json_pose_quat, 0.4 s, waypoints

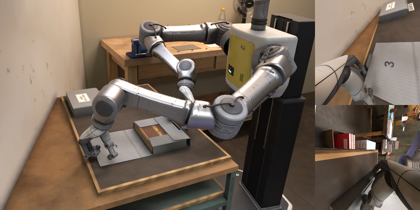R 473 221 49, 70 28 -65, -51 84 -19, 30, tips 14 17 121, 17 81 123, 7 47 76, -11 44 67. L 756 354 29, -25 8 -96, -79 56 25, 28, tips 15 -21 122, 16 -82 124, 7 -47 80, -11 -43 71. Base. Camera 778 1190 605, -21 -88 -42, -97 23 2
{"right": {"position": [0.473, 0.221, 0.049], "rotation": [0.415, -0.281, 0.865, 0.028], "gripper": 0.030, "thumb": [0.014, 0.017, 0.121], "index": [0.017, 0.081, 0.123], "middle": [0.007, 0.047, 0.076], "ring": [-0.011, 0.044, 0.067]}, "left": {"position": [0.756, 0.354, 0.029], "rotation": [0.092, 0.457, -0.879, -0.096], "gripper": 0.028, "thumb": [0.015, -0.021, 0.122], "index": [0.016, -0.082, 0.124], "middle": [0.007, -0.047, 0.080], "ring": [-0.011, -0.043, 0.071]}, "base": [0.000, 0.000, 0.000]}

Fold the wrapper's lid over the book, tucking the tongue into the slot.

{"right": {"position": [0.475, 0.221, 0.046], "rotation": [0.413, -0.278, 0.867, 0.031], "gripper": 0.027, "thumb": [0.014, 0.021, 0.122], "middle": [0.007, 0.047, 0.077], "ring": [-0.011, 0.044, 0.068]}, "left": {"position": [0.766, 0.355, 0.026], "rotation": [0.141, 0.451, -0.874, -0.111], "gripper": 0.027, "index": [0.017, -0.080, 0.123], "middle": [0.007, -0.048, 0.080]}}
